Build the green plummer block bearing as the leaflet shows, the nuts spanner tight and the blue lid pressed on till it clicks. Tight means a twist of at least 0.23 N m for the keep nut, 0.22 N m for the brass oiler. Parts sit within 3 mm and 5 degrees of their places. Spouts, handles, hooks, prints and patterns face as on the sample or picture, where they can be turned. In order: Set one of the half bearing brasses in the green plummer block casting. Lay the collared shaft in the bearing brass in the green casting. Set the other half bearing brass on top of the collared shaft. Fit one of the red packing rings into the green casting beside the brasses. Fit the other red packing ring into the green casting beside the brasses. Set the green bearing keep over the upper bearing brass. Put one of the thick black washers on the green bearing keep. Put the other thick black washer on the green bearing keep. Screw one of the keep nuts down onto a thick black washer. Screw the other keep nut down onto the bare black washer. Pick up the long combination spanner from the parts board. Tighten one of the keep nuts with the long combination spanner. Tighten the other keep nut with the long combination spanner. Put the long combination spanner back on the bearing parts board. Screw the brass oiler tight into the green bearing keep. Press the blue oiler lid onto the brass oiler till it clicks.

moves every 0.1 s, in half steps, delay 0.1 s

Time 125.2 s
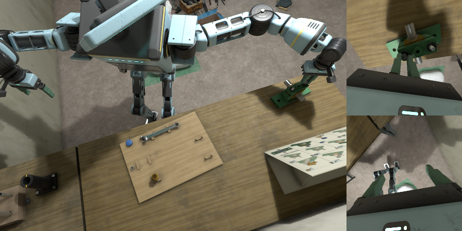C565 R340684366500600500401500516110e294659421 L644719388500600501402500522016e581662433

L500502497497616500500
L500502497499618499500
L500502497499616499500
L500502497499616499500
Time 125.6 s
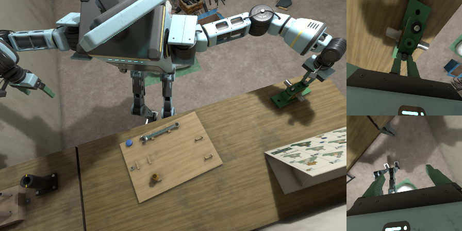C565 R340684366500600500401500516110e294659421 L644719388500600501455500589016e581662433

L499502499499616499500e502514504
L499502499500604500500
L499502499500562500500
L499502499499522501500
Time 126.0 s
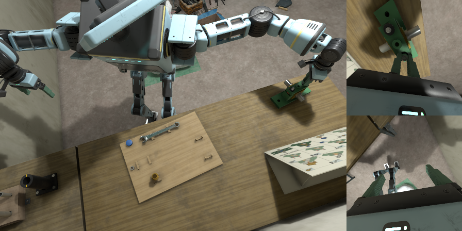C565 R340684366500600500401500516110e294658421 L644719388500600500531500595016e581664433

hold
hold
L497502500500498500510
hold
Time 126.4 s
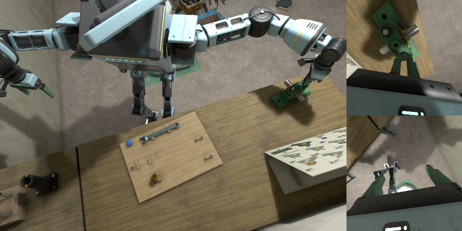C565 R340684366500600500401500516110e294659421 L644719388500600500535500594017e581664433

L500500500
hold
L500500500499488501500
L500500500499446501500
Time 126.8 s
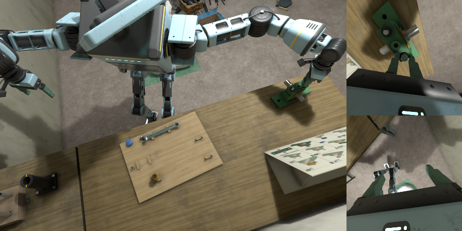C565 R340684366500600500401500516110e294659421 L644719388500600500533500594026e581664433

L500500500500406500500
L500500500500388500500
L500500500500384500500
L500498500501384501500
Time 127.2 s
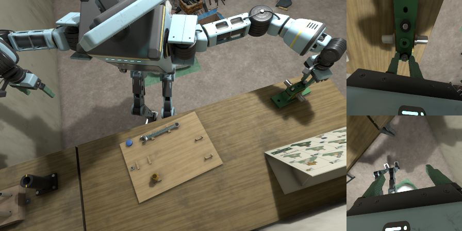C565 R340684366500600500401500516110e294659421 L644719388500600500465501594026e581663434

L500498500501386501500
L500500500499384501500
L500500500500384500500
L500500500500384500500e500502500
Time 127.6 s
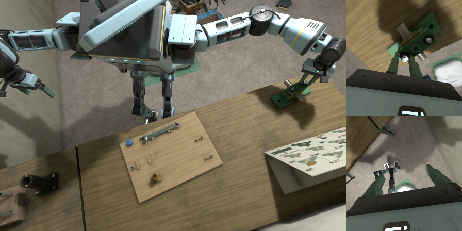C565 R340684366500600500401500516110e294659421 L644719388500600500406500534026e581662433

L499500499500384500500
L500500500499384501500
L501500501499384501500
L500500500500386500500
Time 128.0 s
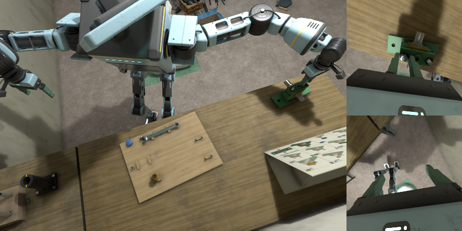C565 R340684366500600500401500516110e294659421 L644719388500600500414500449026e581662433

L500500500501384501500
L500498500499384501500
L500500500499384501500
L500500500500384500500e500498500
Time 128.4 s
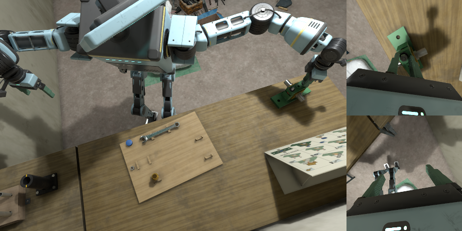C565 R340684366500600500401500516110e294659421 L644719388500600500484500401026e581660433

L499500499500384500500
L499500499499384501500
L500498500499386501500
L500500500501384501500
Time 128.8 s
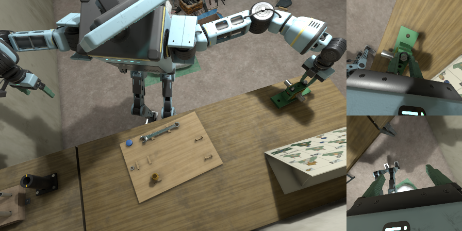C565 R340684366500600500401500516110e294659421 L644719388500600499565499424026e581659433

L500500500501386501500
L500500500500384500500e500496500
L500500500500394500500
L500500500500436500500
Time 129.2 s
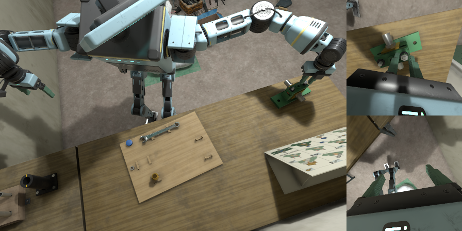C565 R340684366500600500401500516110e294659421 L644719388500600500600500499026e581657432

hold
hold
L500500500500500500484
hold
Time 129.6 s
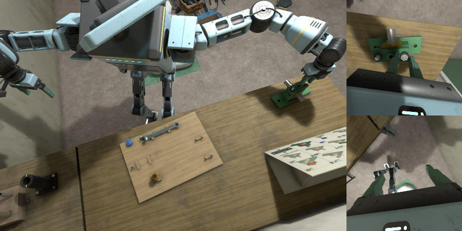C565 R340684366500600500401500516110e294659421 L644719388500600500598500517026e581657432

hold
hold
hold
L500500500500532500493
L500500500500578500500
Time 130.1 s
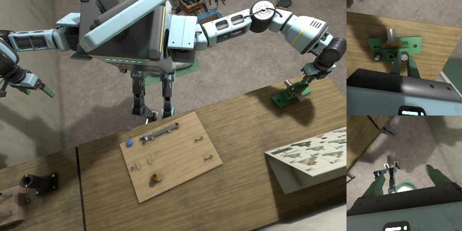C565 R340684366500600500401500516110e294659421 L644719388500600500599500515016e581657432

L500500500500606500500
L501500501499614499500
L501500501499616499500
L501500501500616500500
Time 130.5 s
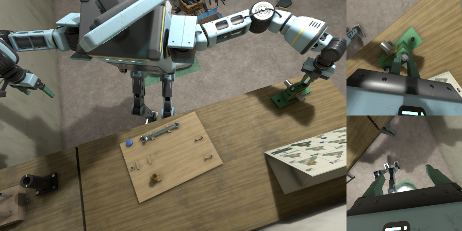C565 R339684366500600500401500516110e294659421 L644719388500600500581500441016e581658433

L503500500500616500500
L503500500499616499500
L503500500500614497500
L503500500500616497500
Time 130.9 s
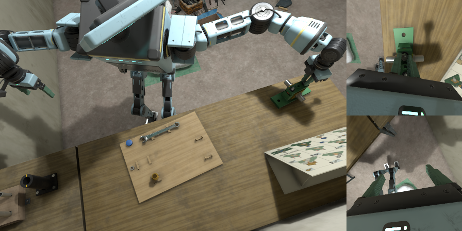C565 R339684366500600500401500516110e294659421 L644719388499600500507500400016e581659433

L504500498499618499500
L504500498499616499500e501514501
L503500497499616499500
L503500497499616499500
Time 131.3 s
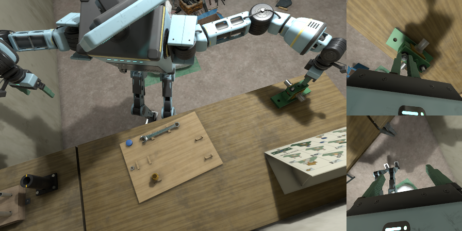C565 R339684366500600500401500516110e294659421 L644719388500600501428500431016e581661433

L503500497499616499500
L503500497499616499500
L501500496499616499500
L501500496499616499500
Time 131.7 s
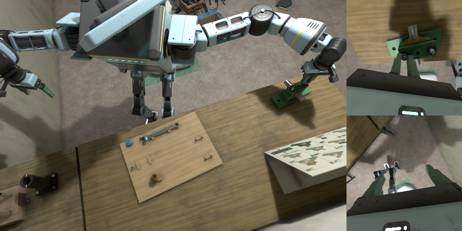C565 R340684366500600500401500516110e294659421 L644719388500600501401500511016e581662433

L501502496497616500500
L500502497497616500500
L498502496499618499500
L498502496500614500500
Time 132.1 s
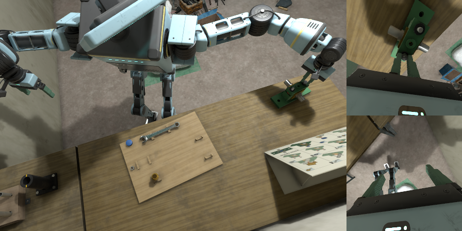C565 R340684366500600500401500516110e294659421 L644719388500600500445500583016e581663433

L497502497500616500500
L499502499500616500500
L499502499500588500500
L499500499499538501500
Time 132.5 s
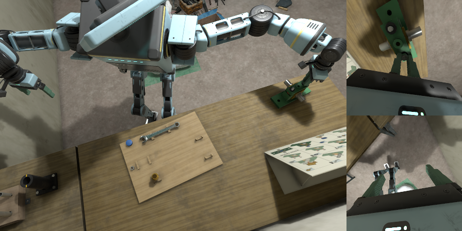C565 R340684366500600500401500516110e294659421 L644719388500600500526500597016e581663433

Le499508501
hold
hold
L497500500500498500510
